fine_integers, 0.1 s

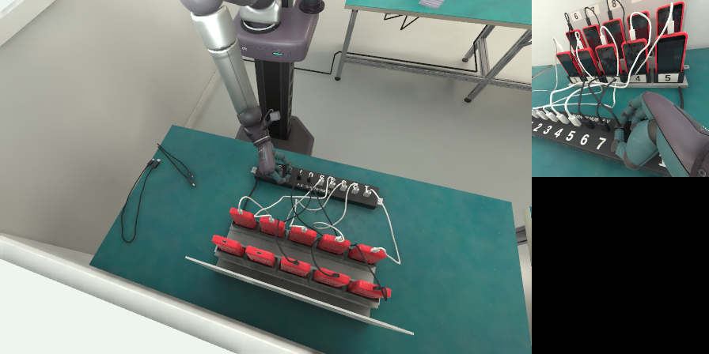R 506 222 40, 2 76 -65, 100 -2 0, 0, tips 18 36 106, 19 54 108, 6 45 63, -10 43 56, -21 42 49. Base. Camera 868 287 754, -42 -18 -89, -28 96 -6
50629,22167,4044,-17250,-16984,-7997,0,1799,3580,10633,1896,5427,10834,646,4509,6275,-1038,4331,5572,-2145,4151,4946,0,0,0

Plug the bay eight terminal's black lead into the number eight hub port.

50442,22097,3270,-16826,-16731,-8634,0,2007,5571,9345,2285,3688,9534,645,4514,6305,-1032,4316,5601,-2158,4172,5140,2,4,0
